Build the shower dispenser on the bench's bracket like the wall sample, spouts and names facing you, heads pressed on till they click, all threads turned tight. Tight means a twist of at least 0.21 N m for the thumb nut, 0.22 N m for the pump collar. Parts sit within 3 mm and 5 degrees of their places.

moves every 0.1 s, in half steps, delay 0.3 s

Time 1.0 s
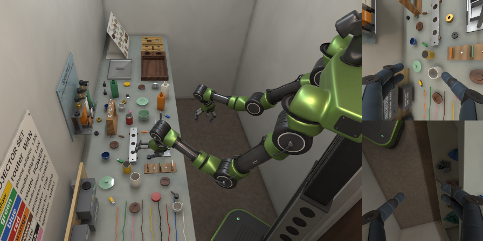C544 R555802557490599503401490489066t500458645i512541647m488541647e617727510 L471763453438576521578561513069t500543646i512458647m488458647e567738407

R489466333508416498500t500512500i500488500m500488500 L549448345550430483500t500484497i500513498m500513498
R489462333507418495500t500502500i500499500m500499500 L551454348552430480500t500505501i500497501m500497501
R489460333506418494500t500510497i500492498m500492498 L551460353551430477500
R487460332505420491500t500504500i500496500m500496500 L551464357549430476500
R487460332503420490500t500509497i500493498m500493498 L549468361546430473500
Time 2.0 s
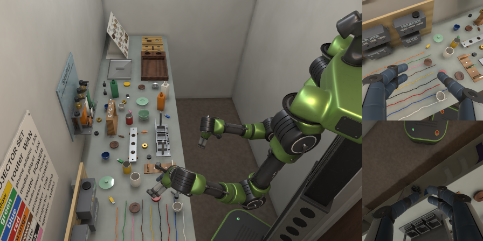C544 R549789492494600502469500405007t500490640i512513643m488513643e633739480 L488747394444582511527505596059t500539645i512462647m488462647e587743390

R489462333497422494500i500506502m500506502 L557484363532424465500
R489460333497422494500 L560484362530422466500
R488460331496422495500 L563486361525422466500
R490458332494422494500 L563488361522422464500
R490460336493422496500 L566492363519420465500
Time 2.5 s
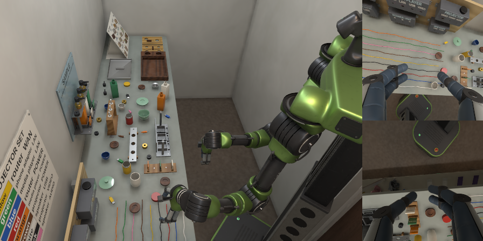C544 R546781459500600499522499402023t500479645i512520646m488520646e631737471 L499744366459591508475480595059t500539645i512462647m488462647e587743385

R491464343493424496500 L566494363515420463500
R491476364493432496500 L569498367513418464500
R494494392493442496500 L571500368508418464500
R497512428495458497500 L572504369504422466500
R500528462496474500500 L571508370501428469500
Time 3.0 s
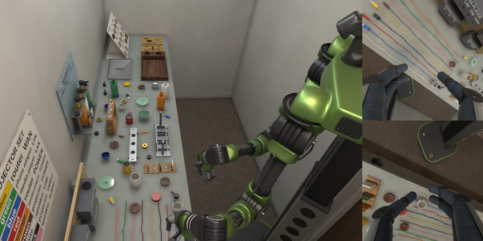C544 R543774427505600497567494426024t500479645i512520646m488520646e626733459 L511743339479598504426481564059t500539645i512462647m488462647e584741376

R502530483 L566508385497444476500
R503522495497494501500 L555508409496460482500
L537504438
L523502465497488494500
hold
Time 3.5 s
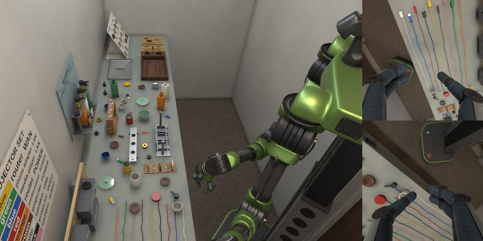C544 R542778418507600495580492441024t500479645i512520646m488520646e625732457 L524744315497600502403497524059t500539645i512462647m488462647e582739368

hold
hold
hold
hold
hold
L504498500
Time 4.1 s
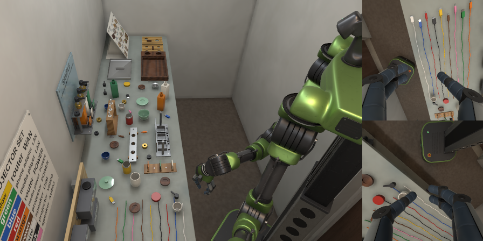C544 R542779418507600495580491441024t500479645i512520646m488520646e625732457 L527745310500600500402500519059t500539645i512462647m488462647e582739366

R504498500 L506496501
hold
hold
R504498502
R504498502
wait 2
B501499501
B505495505
B510489511
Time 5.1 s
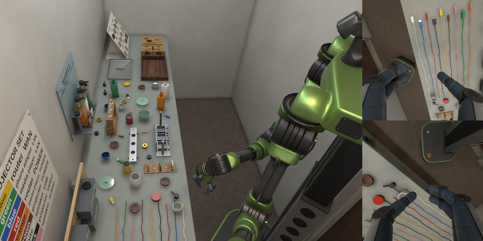C544 R543779418507600495580491441024t500479645i512520646m488520646e625732457 L527744310500600500402500519059t500539645i512462647m488462647e582739366

B516483516
B521478521
B526474526
L499498506 B531470531
B535466535
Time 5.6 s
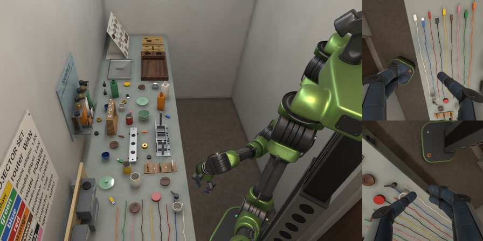C544 R542779422507600495583492445024t500479645i512520646m488520646e623732465 L532745313500600500401500515059t500539645i512462647m488462647e584739372

B538462538
B542459542
B545456545
B548453548
B550451549
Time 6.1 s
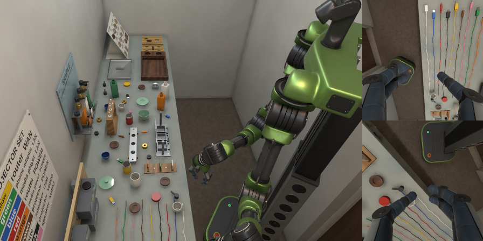C544 R538779434508600496590492457024t500479645i512520646m488520646e612732488 L542745325500600500400500501059t500539645i512462647m488462647e586739391

B551450551
B552450551
B552450552
B552450552
B551451551
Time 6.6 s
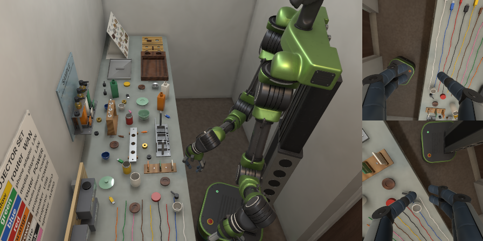C544 R530779451508600498596492474024t500479645i512520646m488520646e593732517 L554744345500600500401500483059t500539645i512462647m488462647e586739417

B550452549
B547454547
B545456544
B542459541
B538463538
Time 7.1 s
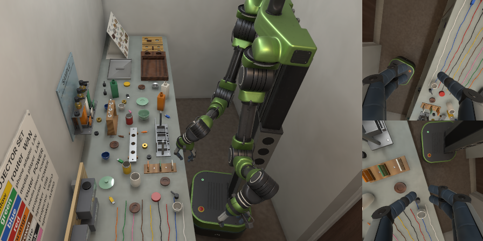C544 R519779465509600499599491493024t500479645i512520646m488520646e569732542 L563744365500600500406500465059t500539645i512462647m488462647e580739442

B534467534
B529470530
B525475525
B520480520
B515485515
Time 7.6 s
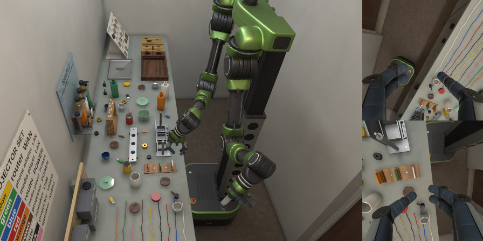C544 R509779474509600500599491506024t500479645i512520646m488520646e548732557 L566744381500600500412500452059t500539645i512462647m488462647e573739459

B509490510
B504495505
hold
hold
hold
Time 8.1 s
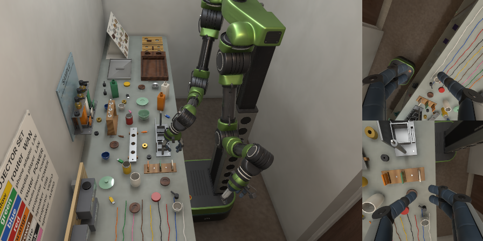C544 R506779477509600501599491511024t500479645i512520646m488520646e540732562 L567744387500600500415500448059t500539645i512462647m488462647e570739466

hold
hold
R500502504 L500500504
R501510503e499510497 L501510503e501512498
R504526502e500526496 L504526502e501528498
